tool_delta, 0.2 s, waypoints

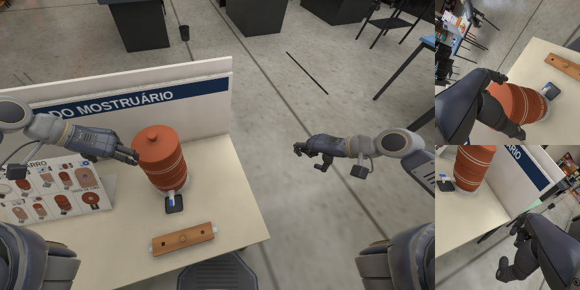R 298 523 310, -7 100 2, -72 -7 69, 29, tips 16 16 107, 16 78 108, 6 43 74, -10 40 66, -21 39 60. L -305 460 277, -5 98 19, -100 -5 -2, 96, tips 15 12 123, 24 -105 124, 6 -107 125, -10 -41 66, -21 -39 60. Base. Head 0 54. Camera 885, 0 81 59, 100 0 0

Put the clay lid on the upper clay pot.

R499501500500500500499t500500500i501500500m500500499l501501499 L500501501500501500500t500500501i500500500m500500500r500500500l500500500 B500500500
